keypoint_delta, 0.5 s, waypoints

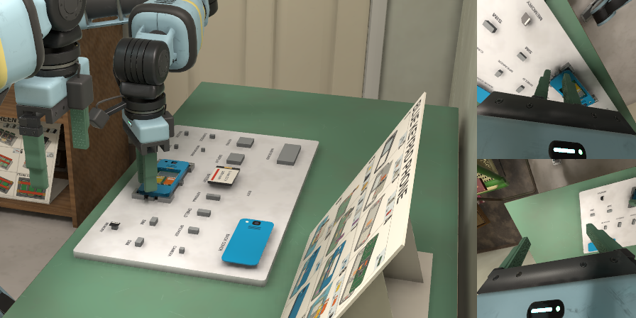R -223 450 920, 0 100 0, 25 0 97, 110. L -144 614 1179, 0 100 0, -39 0 92, 24. Base. Camera 1468, 1 44 90, 100 -1 0

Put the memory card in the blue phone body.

R500500500500500500500499500 L474500446482500479516500519
